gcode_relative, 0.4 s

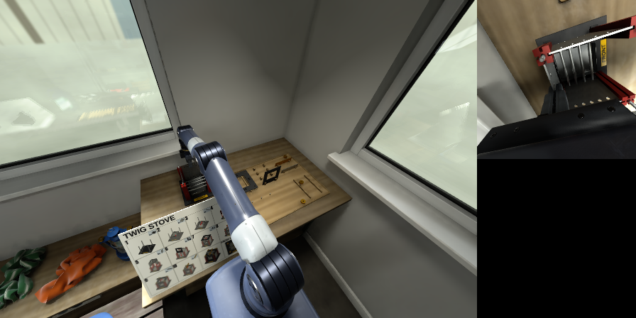R 732 93 140, 0 10 -100, -100 1 0, 2. Base. Camera 17 118 813, 65 -31 -69, -43 -90 0

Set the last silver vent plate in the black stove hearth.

G91 G1 X0.0 Y0.0 Z-16.8 A0.0 B0.0 C0.0 S0.3
